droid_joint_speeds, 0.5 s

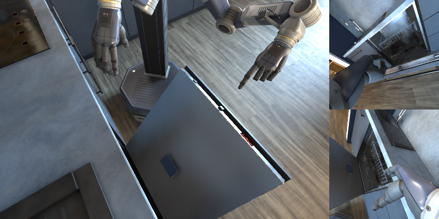R joints -84 65 47 100 -67 -96 2, 423 67 937, 0 0 -100, 100 0 0, 96, tips 15 -12 123, 21 106 124, 4 106 125, -13 107 122, -28 104 102. L joints 100 44 -42 88 81 -100 -59, 338 504 831, 20 -10 -98, -86 46 -22, 0, tips 33 -78 95, 28 -110 121, 6 -40 64, -10 -37 59, -22 -38 55. Torso joints 451. Camera 792 311 1348, -46 -14 -88, -23 97 -3

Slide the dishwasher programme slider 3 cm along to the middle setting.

[0.00, 0.00, 0.00, 0.00, 0.00, 0.00, 0.00, 0.00, 0.000, 0.000, 0.000, 0.000, 0.000, 0.000, 0.000, 0.000, 0.000, 0.000, 0.000, 0.000, 0.000, 0.000, 0.000, -0.32, 0.00, -0.03, -0.94, 0.13, 0.09, -1.12, 1.00, 0.000, 0.000, 0.000, 0.000, 0.000, 0.000, 0.000, 0.000, 0.000, 0.000, 0.000, 0.000, 0.000, 0.000, 0.000, 0.001]
